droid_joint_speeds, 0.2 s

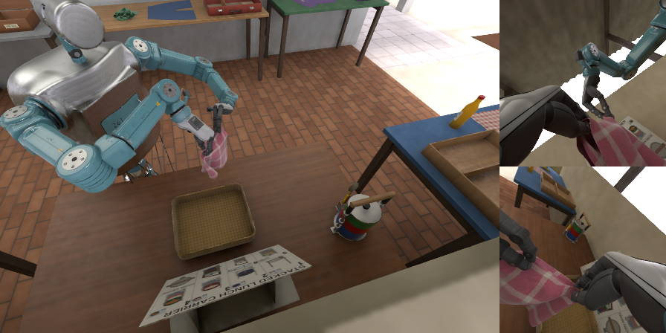R joints 98 19 -80 104 57 -101 88, 508 -40 1093, -1 -1 -100, 99 -16 0, 0, tips 16 34 124, 22 48 125, 3 46 125. L joints 52 49 -59 99 1 34 66, 497 69 1089, 27 -89 -37, -11 36 -93, 0, tips 14 -37 126, 21 -50 126, 6 -52 127. Torso joints 325. Base. Camera 824 -481 1664, -21 58 -79, 94 35 1

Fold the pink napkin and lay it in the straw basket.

[-0.08, 0.37, 0.03, -0.19, -0.03, 0.58, -0.85, 1.00, 0.000, 0.000, 0.000, 0.000, 0.000, 0.000, 0.000, 0.000, 0.000, -0.12, -0.35, 0.11, 0.02, -0.01, -0.60, -0.27, 1.00, 0.000, 0.000, 0.000, 0.000, 0.000, 0.000, 0.000, 0.000, 0.000, 0.000, 0.000, 0.000, 0.00]
